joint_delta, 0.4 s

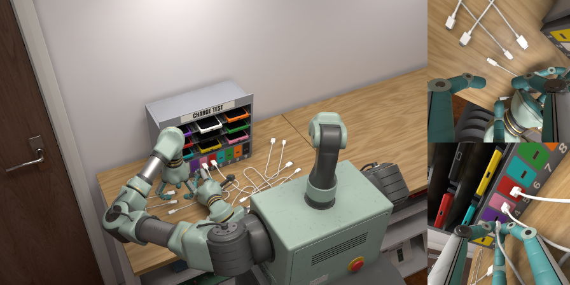R joints 36 -2 -75 84 -20 -95 -68, 589 74 50, 99 -6 -11, -11 0 -99, 3, tips 0 -13 145, 5 6 144, -5 6 144. L joints 64 34 -58 102 126 -141 -92, 500 188 88, 0 0 -100, 91 -42 0, 48, tips 0 32 133, 28 -16 133, -28 -15 133. Torso joints 392. Base. Camera -544 495 1253, 69 -30 -66, -42 -91 -3

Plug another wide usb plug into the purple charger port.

R511455522415489488517521t500524485i474482476m526482476 L501499499500500500502501t500500501i500500500m500500500 B500500500
